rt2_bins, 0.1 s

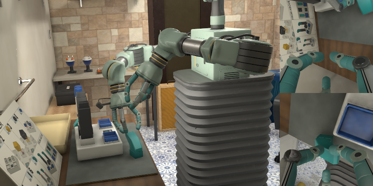R 494 199 896, -10 29 -95, -19 -94 -27, 37, tips 0 -13 146, 12 7 146, -45 26 146. L 481 329 1048, 59 -5 -81, -74 -44 -51, 38, tips 0 16 147, 12 -7 147, -45 -27 147. Base. Camera 615 1320 1334, -16 -96 -25, -98 18 -5

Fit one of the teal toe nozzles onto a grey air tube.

0 129 129 122 128 128 128 189 128 128 128 128 128 128 128 128 128 128 128 128 128 128 128 185 128 128 128 128 128 128 128 128 128 128 128 128
